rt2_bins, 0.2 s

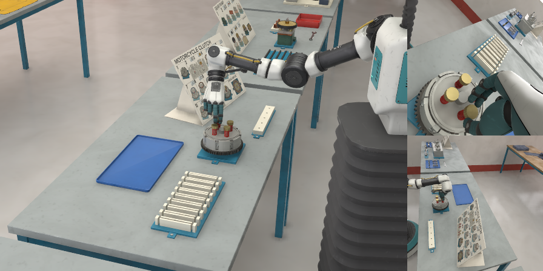R 533 -347 130, 0 0 -100, 3 100 0, 25, tips 15 26 124, 23 66 125, 7 66 125, -10 40 66, -22 39 59. Base. Camera 482 1543 1054, 5 -88 -47, -100 -6 1

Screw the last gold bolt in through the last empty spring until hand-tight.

0 128 127 128 126 128 124 198 128 125 128 128 127 128 128 126 128 128 128 128 128 128 128 128 128 128
